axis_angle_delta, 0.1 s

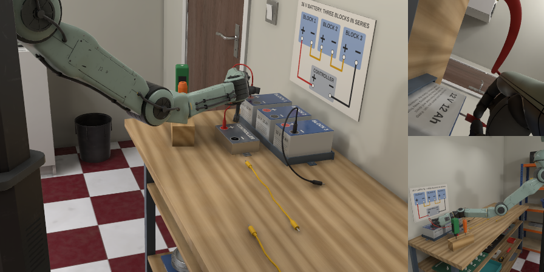R 918 -278 978, 84 -47 -27, 50 86 7, 0, tips 21 44 129, 24 67 132, 8 55 75, -14 52 67. Base. Camera -733 -627 1530, 87 27 -40, 32 -95 4

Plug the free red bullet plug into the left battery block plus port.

position: 0.0 0.1 -0.2; gripper: 0.0; thumb: 0.3 1.5 -0.8; index: 0.3 -1.6 -1.0; middle: 0.0 0.0 0.0; ring: 0.0 -0.1 0.0
